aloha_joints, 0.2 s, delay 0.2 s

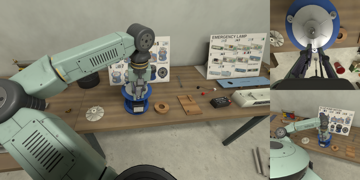R joints -77 107 68 119 63 100 118, 594 83 149, 0 0 -100, 24 -97 0, 20. Torso joints 598. Base. Camera 237 18 513, 71 16 -68, 22 -98 0
[-1.344, 1.875, 1.180, 2.077, 1.108, 1.741, 2.059, 0.17, 0.598, 0.000, 0.000, 0.000]

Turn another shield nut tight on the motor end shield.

[-1.305, 1.953, 1.169, 2.033, 1.043, 1.727, 1.852, 0.46, 0.598, 0.000, 0.000, 0.000]
